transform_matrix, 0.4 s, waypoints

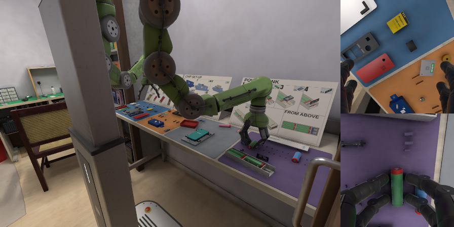R 417 -407 21, 0 0 -100, 4 100 0, 24, tips 18 -20 147, 18 20 147, -18 20 147, -18 -20 147. L 411 344 138, 0 0 -100, 81 -59 0, 126, tips 18 74 147, 18 -74 147, -18 -74 147, -18 74 147. Base. Camera -280 -604 409, 65 68 -34, 71 -70 -6
right matrix: -0.999 0.041 -0.002 0.417 0.041 0.999 0.003 -0.407 0.002 0.003 -1.000 0.021; gripper: 0.024; thumb: 0.018 -0.020 0.147; index: 0.018 0.020 0.147; middle: -0.018 0.020 0.147; ring: -0.018 -0.020 0.147
left matrix: 0.589 0.808 0.000 0.411 0.808 -0.589 0.001 0.344 0.000 0.000 -1.000 0.138; gripper: 0.126; thumb: 0.018 0.074 0.147; index: 0.018 -0.074 0.147; middle: -0.018 -0.074 0.147; ring: -0.018 0.074 0.147
base: 0.000 0.000 0.000

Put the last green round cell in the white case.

right matrix: -0.999 0.045 -0.006 0.417 0.045 0.999 0.002 -0.407 0.006 0.002 -1.000 0.018; gripper: 0.009; thumb: 0.018 -0.012 0.147; index: 0.018 0.011 0.147; middle: -0.018 0.013 0.147; ring: -0.018 -0.013 0.147
left matrix: 0.588 0.809 0.000 0.411 0.809 -0.588 0.000 0.344 0.000 0.000 -1.000 0.138
